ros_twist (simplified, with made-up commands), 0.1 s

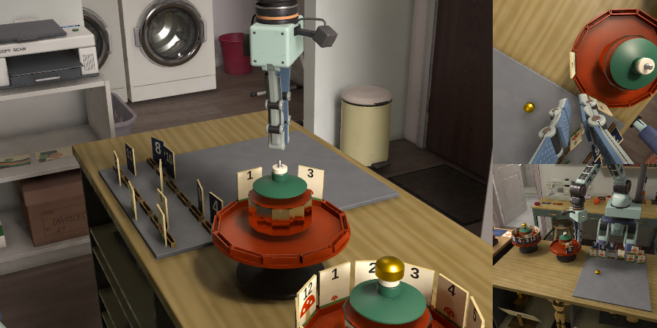R 570 -202 196, 1 0 -100, -68 -74 0, 16. Base. Camera 119 -1088 582, 37 84 -40, 91 -42 -3

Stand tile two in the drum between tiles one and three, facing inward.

twist: {linear: {x: -0.053, y: 0.099, z: 0.003}, angular: {x: -0.02, y: -0.03, z: 0.73}}
gripper: {position: 0.016}
cmd_vel: {linear: {x: 0.000, y: 0.000}, angular: {z: 0.00}}
